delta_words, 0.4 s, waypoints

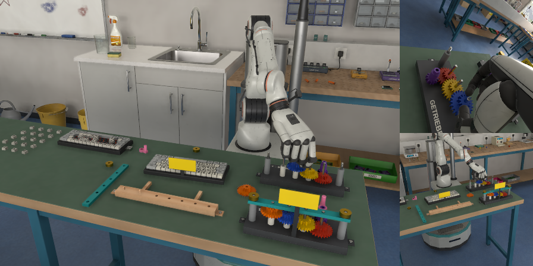R 322 589 1030, 3 100 -2, 44 -3 -90, 13, tips 24 41 155, 25 88 157, 9 62 94, -14 60 83, -31 58 75. Base. Camera 1513, 0 41 91, 100 0 0

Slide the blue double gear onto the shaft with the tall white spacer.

R left 1 down 9 near 1 tipaway 0 close 13t500504499i500496499m500501498r500500499l501501499 B500500500
